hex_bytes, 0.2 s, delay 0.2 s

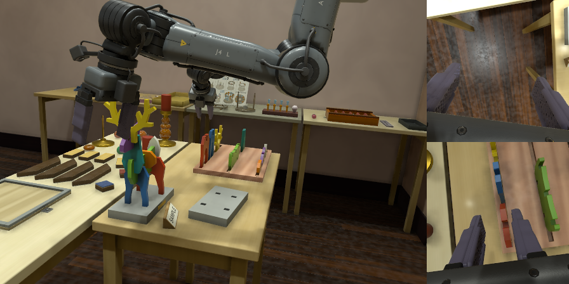R -17 246 1365, 13 82 56, 97 0 -23, 36. L -201 167 651, -22 97 5, 54 8 84, 94. Base. Camera 452, 2 25 97, 100 -6 0

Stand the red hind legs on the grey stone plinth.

7DC80884D8008008009D7800800800800800800000800800800
